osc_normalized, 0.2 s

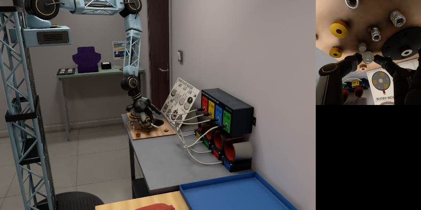R 581 -70 37, 39 -17 -91, 55 83 9, 24, tips 0 -26 175, 30 117 163, 0 22 177, -30 118 163. Camera 98 -1534 668, 32 89 -32, 94 -35 -2

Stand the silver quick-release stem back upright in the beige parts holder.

[-0.002, 0.000, 0.096, 0.000, 0.000, 0.000, 0.87, 0.000, 0.006, -0.001, 0.000, -0.030, 0.021, 0.000, 0.000, 0.000, 0.000, -0.033, 0.024]
